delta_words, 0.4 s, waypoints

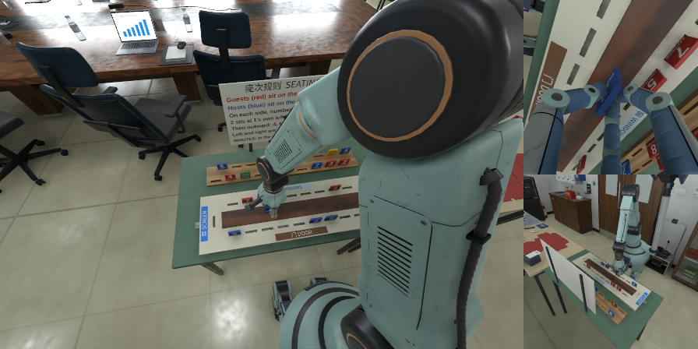R 32 633 278, -1 100 -1, -16 1 99, 3, tips 0 -13 145, 5 5 144, -5 5 144. Base. Camera 719, 0 83 55, 100 0 0

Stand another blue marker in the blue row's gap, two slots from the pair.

R right 49 down 23 near 35 tipaway 0 open 14t500522487i478485480m522485481
